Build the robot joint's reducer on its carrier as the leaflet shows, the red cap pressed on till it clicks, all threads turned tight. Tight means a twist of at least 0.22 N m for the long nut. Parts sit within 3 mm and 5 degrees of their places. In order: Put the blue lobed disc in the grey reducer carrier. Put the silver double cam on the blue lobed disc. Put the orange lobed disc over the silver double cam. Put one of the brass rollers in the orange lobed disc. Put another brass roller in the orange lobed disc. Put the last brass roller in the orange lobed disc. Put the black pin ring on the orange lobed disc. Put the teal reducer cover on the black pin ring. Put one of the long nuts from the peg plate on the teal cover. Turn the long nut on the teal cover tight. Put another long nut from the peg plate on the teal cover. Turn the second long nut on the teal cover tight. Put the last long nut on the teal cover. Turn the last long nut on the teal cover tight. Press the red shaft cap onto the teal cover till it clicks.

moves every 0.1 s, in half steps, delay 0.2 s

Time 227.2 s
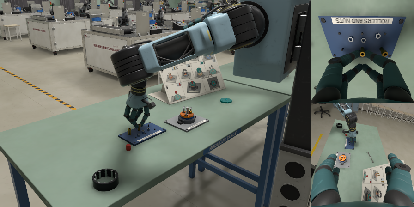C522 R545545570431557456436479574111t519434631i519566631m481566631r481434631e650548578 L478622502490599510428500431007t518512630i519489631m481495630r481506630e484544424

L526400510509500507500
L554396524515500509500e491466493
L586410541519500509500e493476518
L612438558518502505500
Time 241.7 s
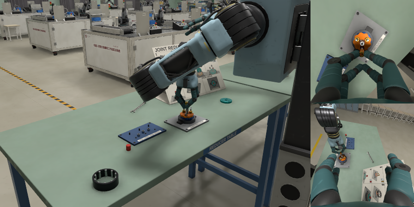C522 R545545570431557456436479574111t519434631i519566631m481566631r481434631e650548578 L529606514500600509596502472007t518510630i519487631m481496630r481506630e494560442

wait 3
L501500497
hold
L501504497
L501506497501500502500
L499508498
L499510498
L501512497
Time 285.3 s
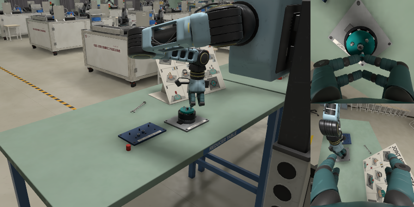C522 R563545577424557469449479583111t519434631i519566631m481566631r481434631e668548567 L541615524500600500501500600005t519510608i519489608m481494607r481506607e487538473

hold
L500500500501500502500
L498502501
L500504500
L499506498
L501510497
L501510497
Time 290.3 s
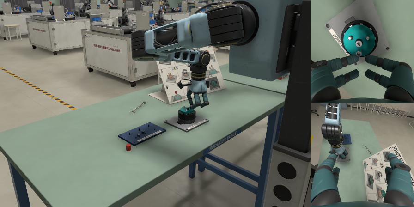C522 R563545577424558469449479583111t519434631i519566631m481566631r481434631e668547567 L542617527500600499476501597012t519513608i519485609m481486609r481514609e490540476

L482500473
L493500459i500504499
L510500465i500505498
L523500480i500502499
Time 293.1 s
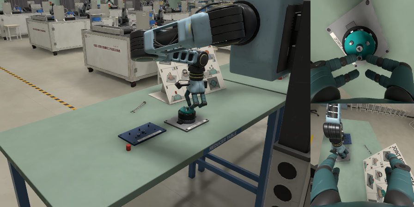C522 R564545577424557469449479583111t519434631i519566631m481566631r481434631e668547567 L540617525500600500476500597014t519514609i519484610m481486609r481514609e489540474

L529500486t500499499i500499500
L526500488t500497498i500499500
L510498512
L494498538t500496497
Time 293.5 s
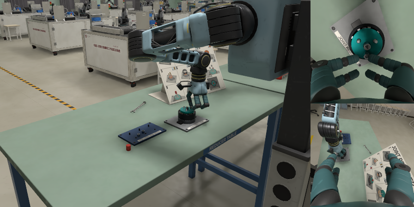C522 R563545578424557468449479584111t519434631i519566631m481566631r481434631e668548567 L542617523500600500476500597015t519518611i519487609m481486609r481514609e488540473

L485500539t500497498
L483500521t500499500
L482500502t500501501
L475498495
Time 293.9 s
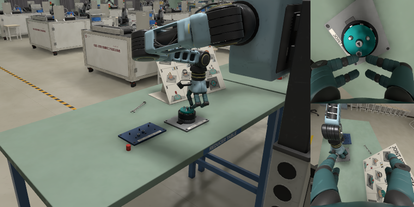C522 R563545577424558469449479583111t519434631i519566631m481566631r481434631e668547567 L542617527500600500476500597012t519513608i519485609m481486609r481514609e490540476

L477500494
Li500504498
Li500506497
Li500507497
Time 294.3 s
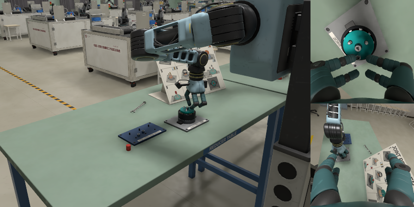C522 R564545577424557469449479583111t519434631i519566631m481566631r481434631e668547567 L540617527500600500476500597017t519514609i519481611m481486609r481514609e489540474

Li500508497
Li500509496
L503498491i500509496
L507498471i500510495
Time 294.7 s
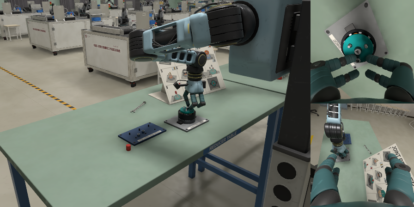C522 R563545577424557469449479583111t519434631i519566631m481566631r481434631e668547567 L539617527500600500476500597017t519514609i519482611m481486609r481514609e489540474

L515500464
L523500473
L525500484i500499500
L528500484i500496502
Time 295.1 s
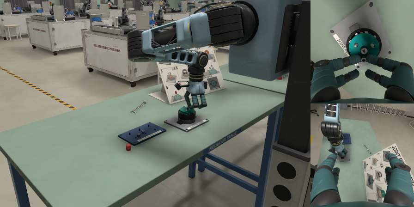C522 R563545578424557469449479584111t519434631i519566631m481566631r481434631e668547567 L540617523500600500476500597009t519516609i519490607m481486609r481514609e488540472

L518500498t500496498i500495502
L501500528t500495498
L489498541i500498501
L485498531t500499500
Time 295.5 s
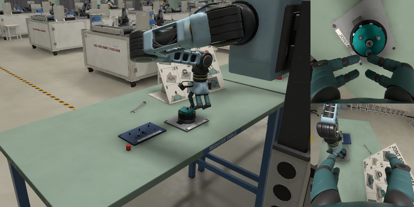C522 R564545577424557469449479583111t519434631i519566631m481566631r481434631e668548567 L544617523500600500477500597012t519515609i519487608m481486609r481514609e489541473

L483500511t500501500
L479500497
L479500483
L486500464
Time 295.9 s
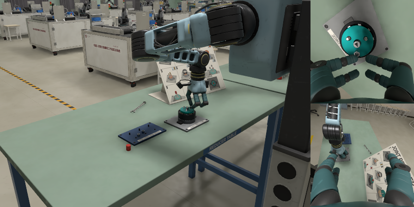C522 R564545577424557469449479583111t519434631i519566631m481566631r481434631e668547567 L542617528500600500476500597014t519514609i519484610m481486609r481514609e490541475

L498500461i500504498
L517500472t500500501i500503499
L528500484
L531500485i500500501
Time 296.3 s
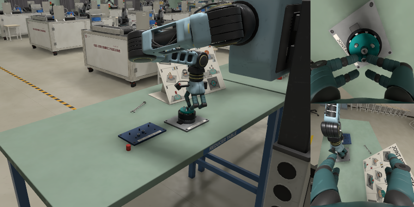C522 R563545577425558468449479583111t519434631i519566631m481566631r481434631e668547567 L540617523500600500476500597014t519515609i519486609m481486609r481514609e488540472

L519500497t500496498i500499500
L501500528
L487500542t500496498
L485500531t500499499
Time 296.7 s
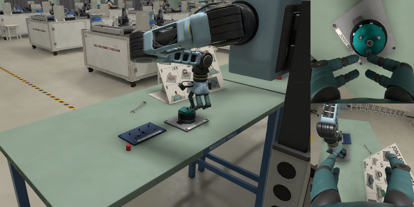C522 R564545577424557469449479583111t519434631i519566631m481566631r481434631e668548567 L544617523500600500476500597013t519515610i519486609m481486609r481514609e489541473

L483500511t500501500
L479498497
L479498483
L486500464i500503499
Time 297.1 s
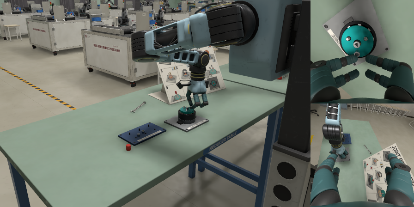C522 R564545577424557469449479583111t519434631i519566631m481566631r481434631e668547567 L542617528500600500476500597014t519514609i519484610m481486609r481514609e490541475

L501500461i500505498e488496486
L519500474e498496501
L526500485i500501500
L528500484
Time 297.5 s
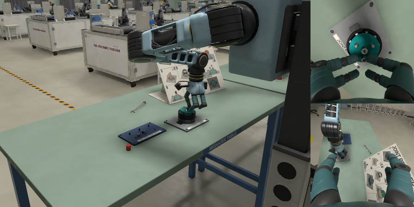C522 R563545577425558469449479583111t519434631i519566631m481566631r481434631e668547567 L540617523500600500476500597014t519516609i519486609m481486609r481514609e488541472

L518500498t500496498
L501498528t500495498
L489498541
L485498531t500499500
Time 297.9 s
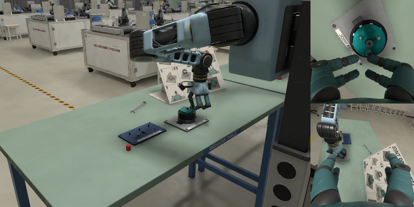C522 R564545577424557469449479584111t519434631i519566631m481566631r481434631e668548567 L544618523500600500477500597013t519515609i519486609m481486609r481514609e489540474

L483500511
L479500497t500501501
L479500483
L486500464
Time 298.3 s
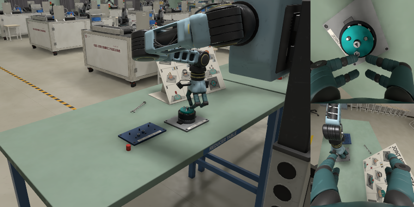C522 R564545577424557469449479583111t519434631i519566631m481566631r481434631e668548567 L542617528500600500476500597013t519513609i519484610m481486609r481514609e490540476

L498500461i500504498
L516500473
L526500485i500501499
L528500484
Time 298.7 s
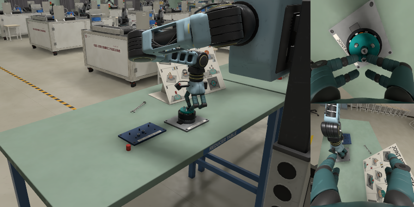C522 R563545577425558469449479583111t519434631i519566631m481566631r481434631e668547567 L540617523500600500476500597013t519515610i519486609m481486609r481514609e488540472

L519500497t500497498i500499500
L503500527t500496497
L489500541t500496497
L485500531t500499499
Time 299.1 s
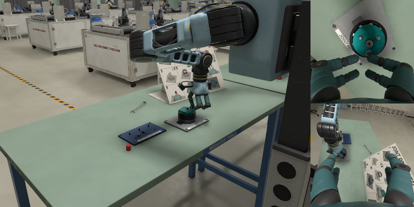C522 R564545577424557469449479584111t519434631i519566631m481566631r481434631e668548567 L544618523500600500477500597014t519516610i519486609m481486609r481514609e489541473

L483500511t500500501
L479498497t500501501
L479498483i500502500
L486500464i500504499
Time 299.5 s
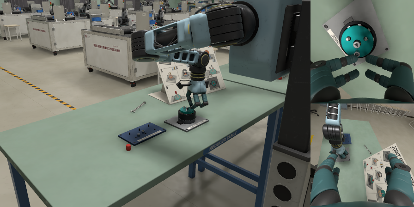C522 R564545577424557469449479583111t519434631i519566631m481566631r481434631e668548567 L542618528500600500476500597014t519514609i519483610m481486609r481514609e490541475

L500500460
L517500472
L528498484i500501499
L529500486
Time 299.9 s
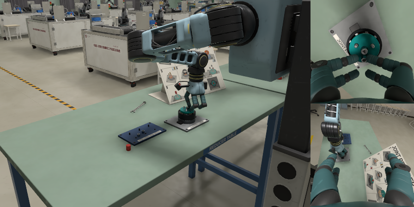C522 R563545577425558469449479583111t519434631i519566631m481566631r481434631e668547567 L540618523500600500476499597013t519515609i519486609m481486609r481514609e488540472

L521500499t500496498i500499500
L501500528t500495498
L489500541t500496498
L484500530t500499499
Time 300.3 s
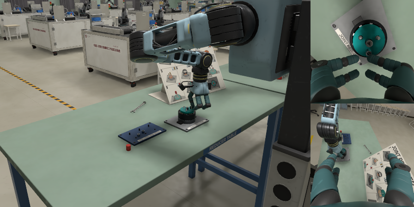C522 R564545577424557469449479583111t519434631i519566631m481566631r481434631e668548567 L544618523500600500477500597013t519515609i519486609m481486609r481514609e489541473

L483500511t500501500
L479498497t500501501
L475498495t500501501
Li500503499
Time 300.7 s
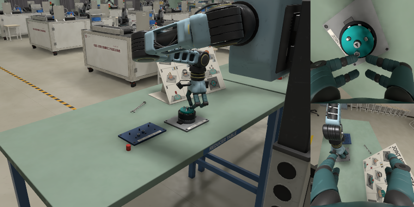C522 R564545577424557469449479583111t519434631i519566631m481566631r481434631e668547567 L542618528500600500476500597014t519514608i519483610m481486609r481514609e490541475

L484500498i500505498
Li500507497
Li500508497
Li500508496
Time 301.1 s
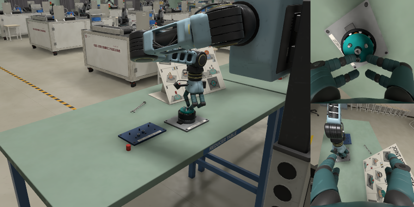C522 R563545577424558469449479583111t519434631i519566631m481566631r481434631e668547567 L539618527500600500476500597017t519514609i519481611m481486609r481514609e489541473

L502498499i500509496
L507498481
L510498465i500510495
L520500468
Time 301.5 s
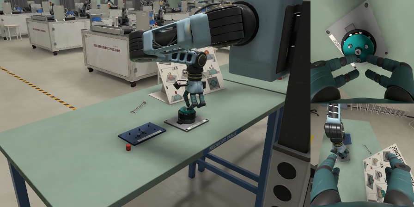C522 R563545577424557469449479583111t519434631i519566631m481566631r481434631e668548567 L539618526500600500476500597015t519514609i519483611m481486609r481514609e489541473

L527500480i500504497
L529500486i500497501
L523500487i500495502
L508500512t500496498
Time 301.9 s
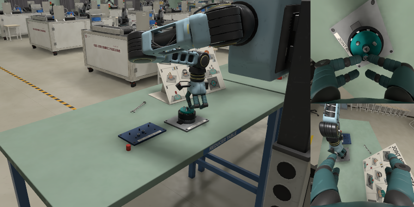C522 R563545578424557469449479584111t519434631i519566631m481566631r481434631e668548567 L541617523500600500476500597010t519517610i519491606m481486609r481514609e488541472

L494500538t500496498i500497502
L485500539t500497498
L484500520t500499500e503490508
L481498503t500501500e492490495
